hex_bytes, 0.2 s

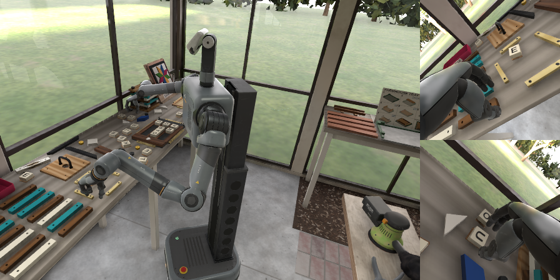R -495 824 1740, -1 100 -2, -96 0 30, 47, tips 17 15 124, 26 79 125, 6 79 124, -13 41 67. L -435 809 857, 0 100 0, 94 0 -35, 45, tips 17 -16 124, 26 -77 125, 6 -77 125, -13 -40 67. Base. Camera 1744, 4 51 86, 100 -8 0

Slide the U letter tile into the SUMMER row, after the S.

7F486E8107EE7E289881480080080080080080080080080080080080080080080080080080088A800800800800800800800800800800800800800800800
